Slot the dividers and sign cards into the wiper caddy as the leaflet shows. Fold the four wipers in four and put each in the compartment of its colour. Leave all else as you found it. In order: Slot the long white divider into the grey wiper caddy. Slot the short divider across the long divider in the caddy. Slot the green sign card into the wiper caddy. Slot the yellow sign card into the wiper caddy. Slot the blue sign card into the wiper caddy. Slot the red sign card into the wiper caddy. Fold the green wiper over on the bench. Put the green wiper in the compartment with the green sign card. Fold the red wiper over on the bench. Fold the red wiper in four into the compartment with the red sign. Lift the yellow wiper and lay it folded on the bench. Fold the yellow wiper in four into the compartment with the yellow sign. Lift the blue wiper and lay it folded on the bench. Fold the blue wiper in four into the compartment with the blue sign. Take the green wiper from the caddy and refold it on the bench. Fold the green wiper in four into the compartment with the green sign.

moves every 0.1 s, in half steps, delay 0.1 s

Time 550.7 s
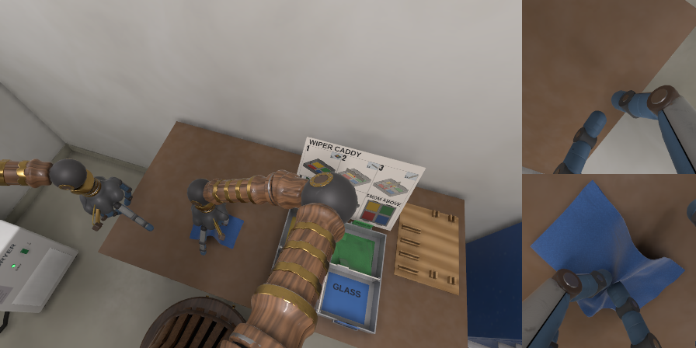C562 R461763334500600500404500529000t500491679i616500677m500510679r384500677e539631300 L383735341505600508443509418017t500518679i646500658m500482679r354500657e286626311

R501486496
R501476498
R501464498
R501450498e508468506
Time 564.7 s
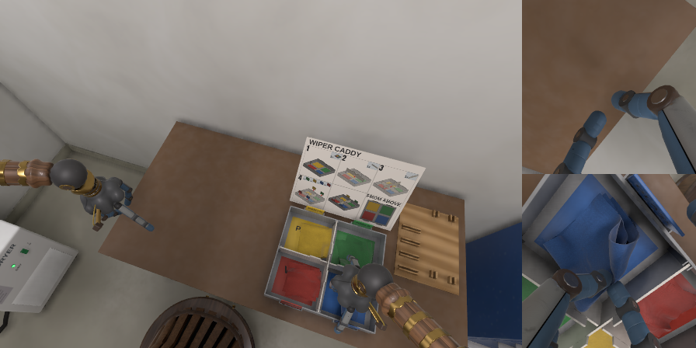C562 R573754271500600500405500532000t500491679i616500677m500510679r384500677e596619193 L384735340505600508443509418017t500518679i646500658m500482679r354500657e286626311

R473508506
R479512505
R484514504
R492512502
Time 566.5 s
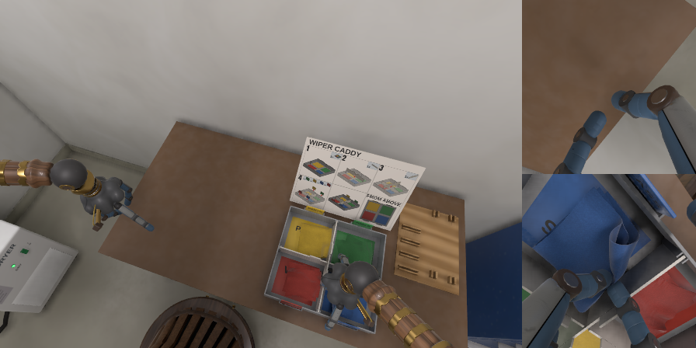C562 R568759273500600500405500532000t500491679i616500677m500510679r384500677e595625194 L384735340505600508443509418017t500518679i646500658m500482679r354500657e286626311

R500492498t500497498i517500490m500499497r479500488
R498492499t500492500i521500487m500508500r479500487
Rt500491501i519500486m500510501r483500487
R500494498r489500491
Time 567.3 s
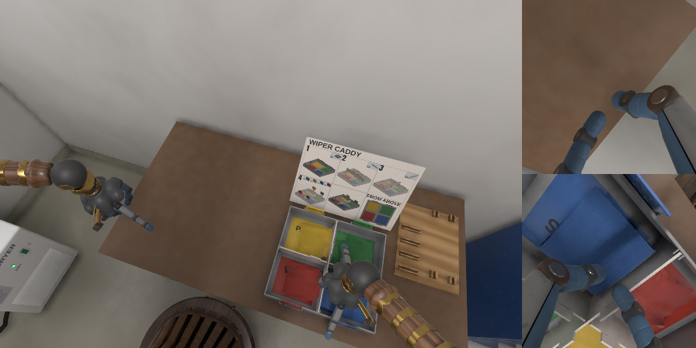C562 R569755273500600500405500532017t500481679i642500661m500518679r354500657e595622193 L384735341505600508443509418017t500518679i646500658m500482679r354500657e286626311

R500450498i503500497
R503442497
R509442494
R520444489
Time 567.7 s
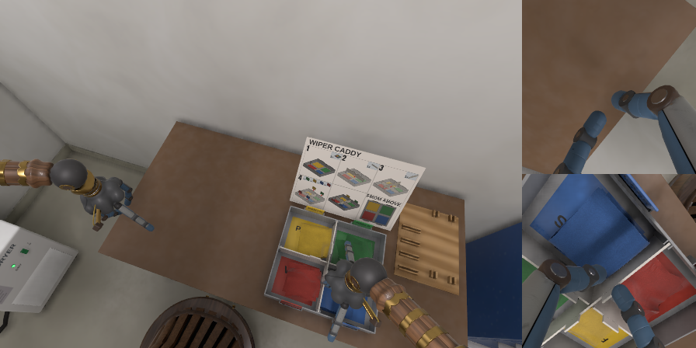C562 R569744273501600501405500532016t500482679i646500658m500518679r354500657e596613190 L384735340505600508443509418017t500518679i646500658m500482679r354500657e286626311

R533450484
R541456480
R544460479
R546462479
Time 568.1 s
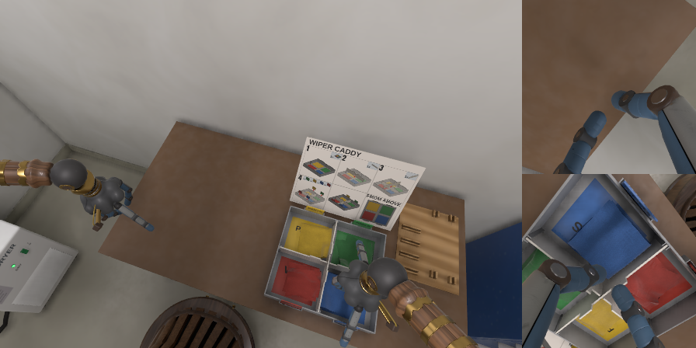C562 R577733269500600501405500531016t500482679i646500657m500518679r354500657e596603184 L384735340505600508443509418017t500518679i646500658m500482679r354500657e286626311

R546462477
R544462477
R544462477e494464485
R543464480e495464487
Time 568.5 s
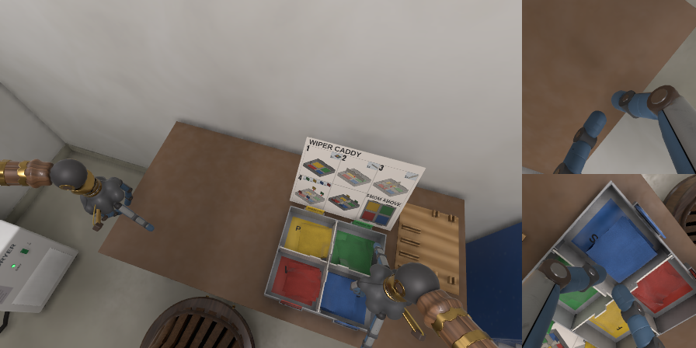C562 R588725265500600500405500532016t500482679i646500657m500518679r354500657e595594178 L384735340505600508443509418017t500518679i646500658m500482679r354500657e286626311

R537468483
R528476487
R518484490
R511490493
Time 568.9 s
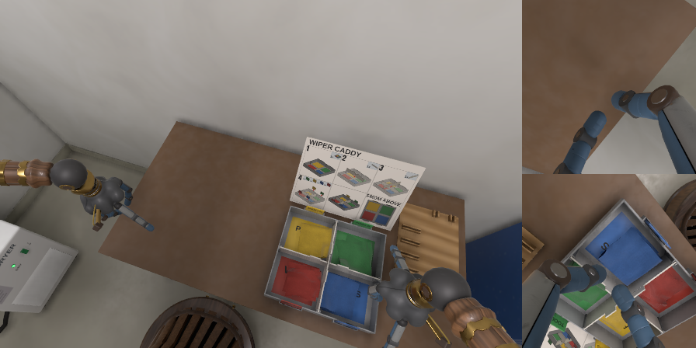C562 R596719262500600500405500531016t500482679i646500657m500518679r354500657e594589175 L384735340505600508443509418017t500518679i646500658m500482679r354500657e286626312

R503494497
R500496498
hold
hold
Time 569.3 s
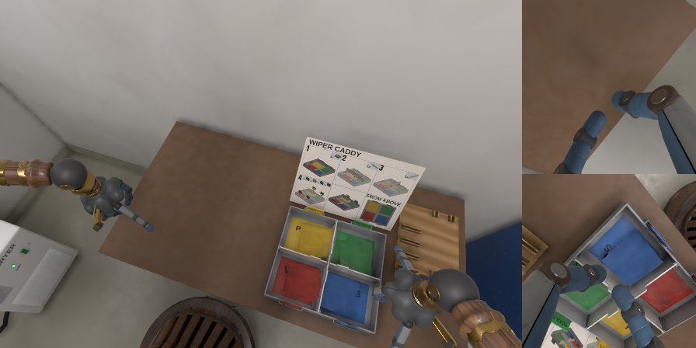C562 R597718261500600500405500532016t500482679i646500657m500518679r354500657e593589174 L384735340505600508443509418017t500518679i646500658m500482679r354500657e286626312

hold
Rt500487505i495500504m500513505r505500504
Rt500457510i484500512m500543509r517500512
Rt500435507i472500518m500569506r528500518
Rt500431496i470500516m500568498r530500516
Rt500451491i479500510m500553491r521500510
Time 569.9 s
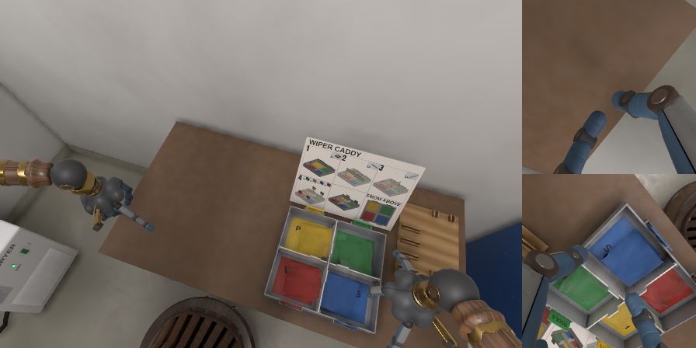C562 R597718261500600500405500532122t500428689i626500672m500569688r374500672e593589174 L384735340505600508443509418017t500518679i646500658m500482679r354500657e286625312

Rt500471492
Ri496500502
Rt500495498
Rt500499499
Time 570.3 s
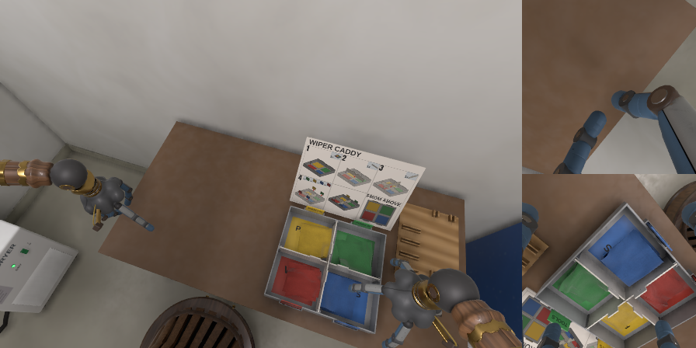C562 R597718261500600500405500532195t500389679i610500679m500608679r390500678e593589174 L384735340505600508443509418017t500518679i646500658m500482679r354500657e286625312

Rt500506499i497500500m500498499r504500500
Rt500511500i491500500m500492500r510500501
Rt500513500i488500500m500489500r513500500
R498500500500502500500t500510500i489500500m500489500r512500500
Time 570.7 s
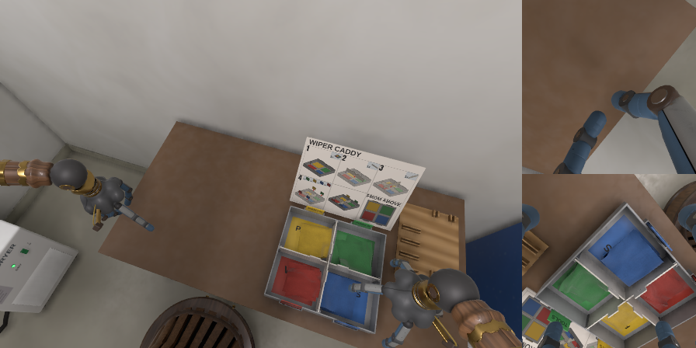C562 R597718261500600500405500532186t500397679i603500679m500603679r397500679e593589174 L384735340505600508443509418017t500518679i646500658m500482679r354500657e286625312

R499500502500504500500t500507500i489500500m500489500r511500500
R497500505500504500500t500505500i489500500m500489500r512500500
R497500507500504500500t500505500i489500500m500489500r512500500
R497502507500506500500t500506500i489500500m500489500r511500500
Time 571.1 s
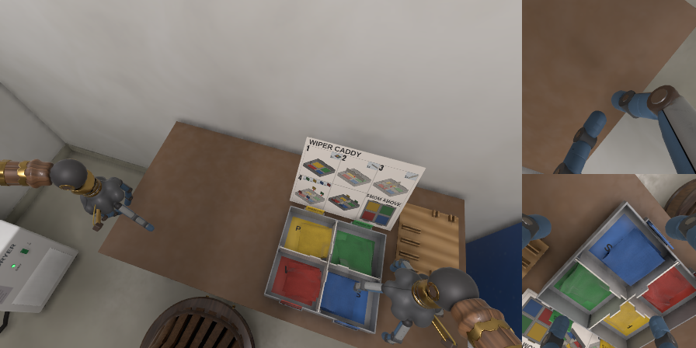C562 R597718262500600500406500534162t500407679i589500679m500589679r413500679e594590176 L384735340505600508443509418017t500518679i646500658m500482679r354500657e286625312

R500502508500506500500t500508500i489500500m500489500r512500500
R500502510500506500500t500509500i489500500m500489500r512500500
R498502511500508500500t500509500i489500500m500489500r512500500
R498502511500510500500t500509500i488500500m500488500r512500500
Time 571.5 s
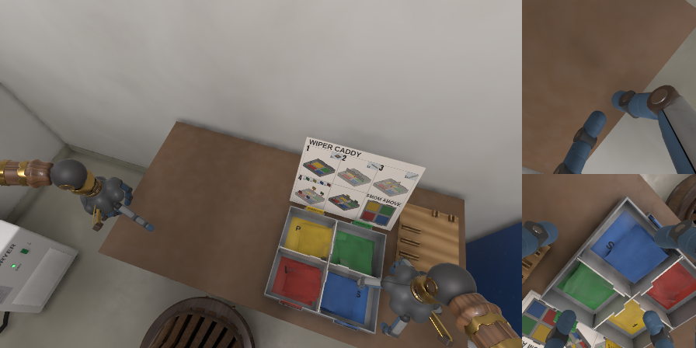C562 R597719265500600500408500539139t500417679i575500679m500575679r427500679e595592178 L384735340505600508443509418017t500518679i646500658m500482679r354500657e286625311

R501504512500510500500t500509500i488500500m500488500r512500500
R499504515502510500500t500509500i488500500m500488500r512500500
R499504515502510500500t500510500i488500500m500488500r512500500
R499504515500512498500t500512500i488500500m500488500r512500500e505506523
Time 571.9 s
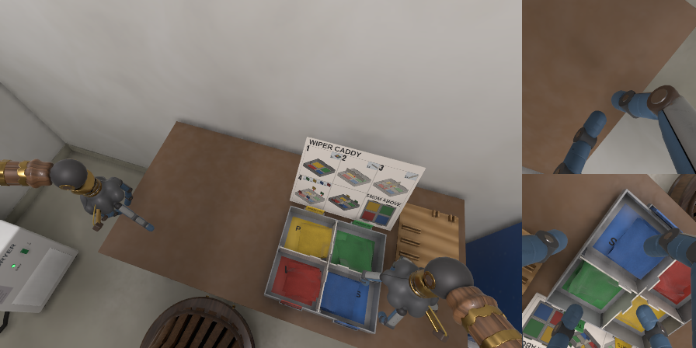C562 R597720268500600501411499545116t500427679i563500679m500563679r439500679e595593179 L384735340505600508443509418017t500518679i646500658m500482679r354500657e286625311

R499504515500512498500t500512500i487500500m500487500r512500500e507504523
R499504515500510500500t500512500i487500500m500487500r512500500e505508519
R501504514500510500500t500512500i487500500m500487500r513500500
R497506513500510500500t500512500i487500500m500487500r513500500
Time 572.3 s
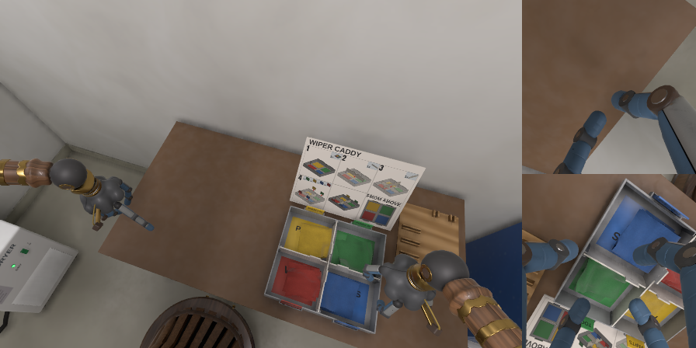C562 R598722272500600500416500554082t500444679i546500679m500546679r456500679e596596184 L384736340505600508443509418017t500518679i646500658m500482679r354500657e286626312

R499500515500510500500t500512500i487500500m500487500r512500500
R499504515500512500500t500512500i494500500m500494500r506500500
R501504514502512500500t500512500i494500499m500494499r504500499
R499504515502510500500t500506500i497500499m500497499r502500499
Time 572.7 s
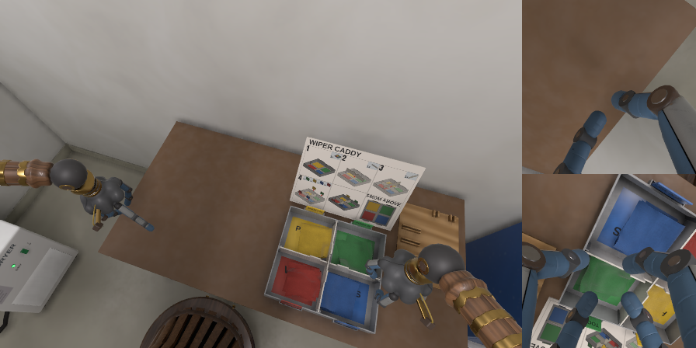C562 R598723275500600500421500561054t500460679i534500679m500534680r468500679e597598186 L384735340505600508443509418017t500518679i646500658m500482679r354500657e286626312

R499504515500510500500t500506497i486500495m500486495r513500495
R499504515500510500500t500502500i499500500m500499500r501500500
R499504515500512500500t500503499i497500499m500496499r503500499
R499504515500512498500t500512496i486500493m500486493r513500493
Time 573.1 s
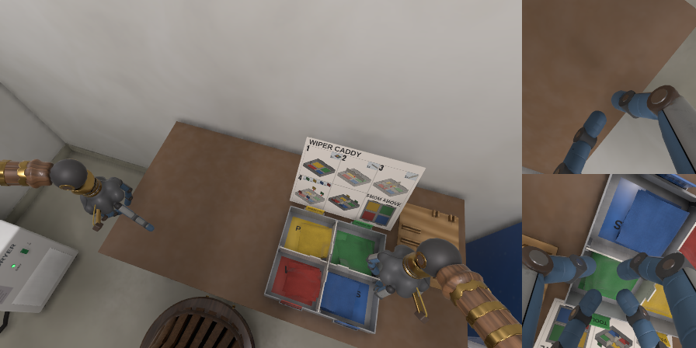C562 R598725279499600500426499567040t500467678i527500677m500527677r474500677e597600190 L384735340505600508443509418017t500518679i646500658m500482679r354500657e286626312

R499504515500510498500t500502500i503500501m500504501r496500501
R499504515500510500500t500503500i497500499m500497499r503500499
R501504514502510500500t500495503i511500505m500511505r489500505
R501504514502510500500
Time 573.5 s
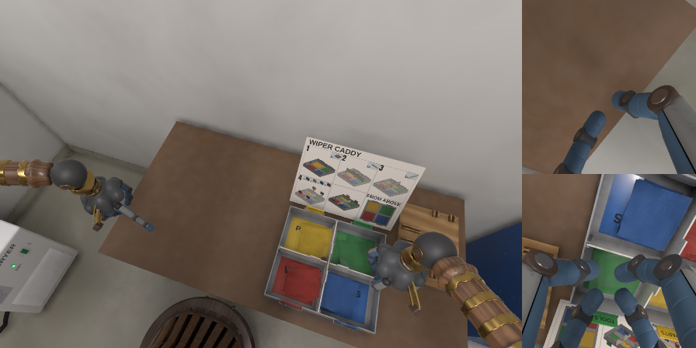C562 R599726283500600500432500573032t500472677i524500676m500524676r476500676e598602193 L384735340505600508443509418017t500518679i646500658m500482679r354500657e286626312

R499504515500512500500
R499504515500512500500
R499504515500510500500e502506524
R499504515500510500500
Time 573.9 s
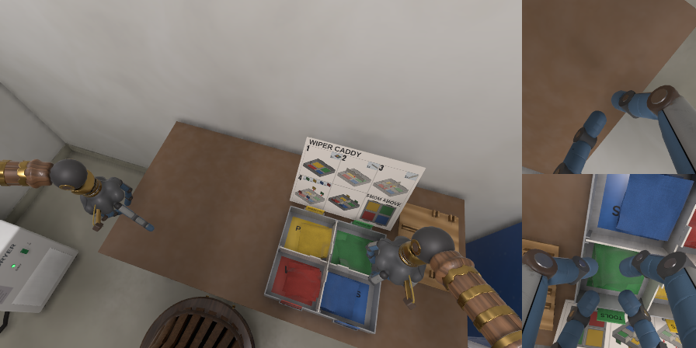C562 R599727286500600500439499579041t500469679i530500679m500530679r470500679e598604196 L384735340505600508443509418017t500518679i646500658m500482679r354500657e286626311

R499504513500510500500
R498506511500510500500
R501502512501512498500
R500504510501512498500
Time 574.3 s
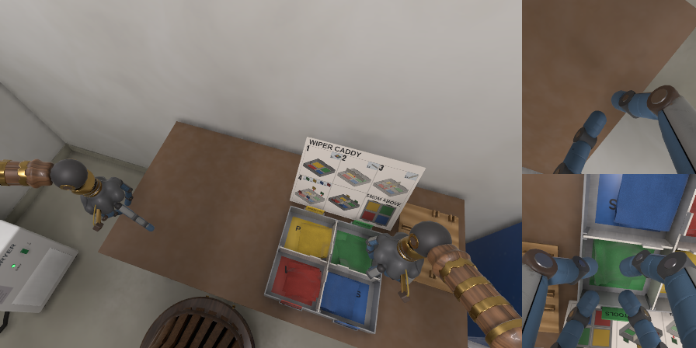C562 R599729289499600500445500584042t500469679i530500679m500530679r469500679e598606199 L384735341505600508443509418017t500518679i646500658m500482679r354500657e286625311

R498504509500510500500
R497504507500510500500
R498504509500510500500
R499510513500508500500
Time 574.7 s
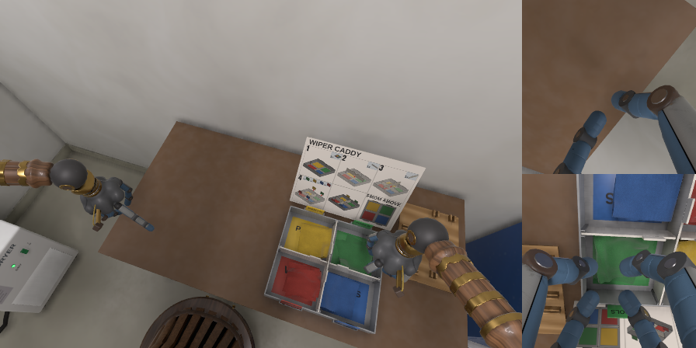C562 R599730292500600500453500588042t500469679i530500679m500530679r469500679e598608201 L384735340505600508443509418017t500518679i646500658m500482679r354500657e286625311

R500514516
R500518516
R500522516e500514525
R499524515
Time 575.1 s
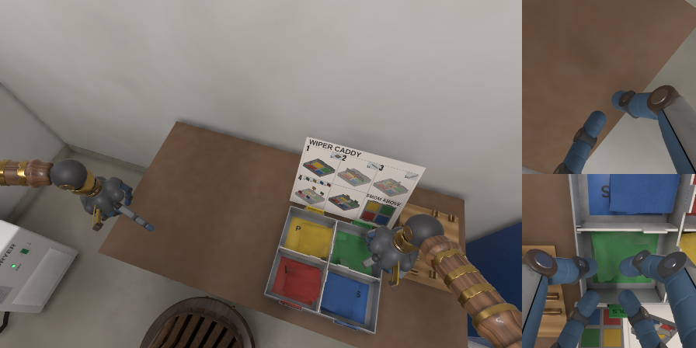C562 R600734296500600500455500589042t500469679i530500679m500530679r469500679e598612206 L384735341505600508443509418017t500518679i646500658m500482679r354500657e286625311

R498522511
R498522509
R496520507
R497518507
